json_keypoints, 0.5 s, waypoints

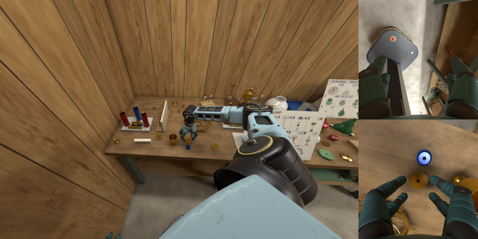R 431 -422 807, 0 0 -100, 51 86 0, 42, tips 19 -29 131, 19 29 131, -19 29 131, -19 -29 131. L 240 171 793, 11 -37 -92, 67 -65 34, 112, tips 19 66 131, 19 -66 131, -19 -66 131, -19 66 131. Base. Head -42 45. Camera 112 -56 1458, 53 -47 -71, -67 -74 0
{"right": {"points": [431.1, -422.5, 927.0, 415.7, -448.7, 806.9, 446.8, -395.6, 807.1], "thumb": [18.6, -28.7, 131.1], "index": [18.6, 29.0, 131.5], "middle": [-18.6, 28.8, 131.4], "ring": [-18.6, -29.1, 130.9]}, "left": {"points": [226.7, 215.7, 903.3, 284.1, 127.8, 815.5, 195.4, 213.9, 770.1], "thumb": [18.6, 66.1, 131.1], "index": [18.6, -66.1, 131.0], "middle": [-18.6, -66.1, 131.0], "ring": [-18.6, 66.1, 131.0]}, "base": [0.0, 0.0, 0.000], "head": [-0.731, 0.784]}

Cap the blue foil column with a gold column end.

{"right": {"points": [429.3, -422.0, 895.1, 413.5, -448.3, 775.1, 444.7, -395.2, 775.1], "thumb": [18.4, -28.9, 131.0], "index": [18.6, 28.9, 131.5], "middle": [-18.6, 29.1, 130.9], "ring": [-18.6, -29.4, 130.8]}, "left": {"points": [226.7, 215.9, 903.3, 284.0, 128.0, 815.4, 195.2, 214.1, 770.1]}, "base": [0.2, -0.1, 0.000]}
